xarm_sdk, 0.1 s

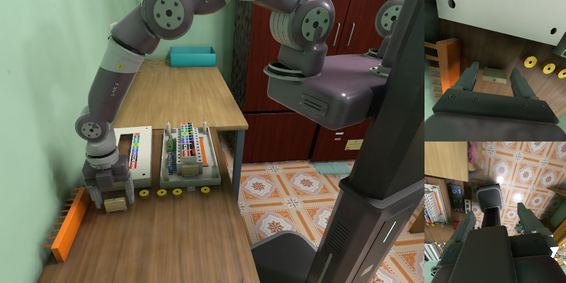R 387 -143 371, 0 0 -100, 0 -100 0, 94. L 163 627 33, -1 -2 -100, -26 -97 2, 70. Base. Camera -372 630 502, 75 -40 -52, -46 -89 2
right.set_servo_cartesian([387.4, -143.4, 370.6, 179.9, 0.1, 0.0])
right.set_gripper_position(850)
left.set_servo_cartesian([163.3, 627.3, 32.7, 179.0, 0.2, -14.9])
left.set_gripper_position(634)
base.move(0.0, 0.0, 0.0)

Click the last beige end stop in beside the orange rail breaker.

right.set_servo_cartesian([387.4, -143.4, 370.6, 180.0, 0.0, 0.0])
left.set_servo_cartesian([163.0, 627.1, 32.8, 179.1, 0.0, -14.7])
